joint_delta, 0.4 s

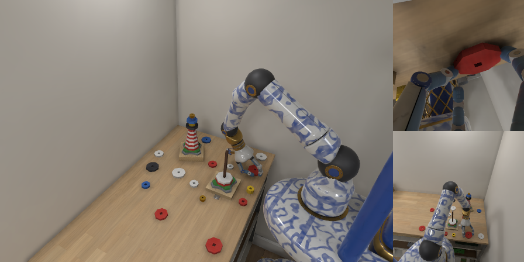R joints -4 53 -17 106 -2 52 117, 370 -121 19, -51 -18 -84, -47 -77 44, 59, tips 0 -9 147, 60 36 146, -29 17 147. Torso joints 573. Base. Camera 2 738 843, 53 -64 -56, -76 -65 2

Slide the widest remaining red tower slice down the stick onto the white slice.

R475435489506500563507485t500501500i490494502m500500500
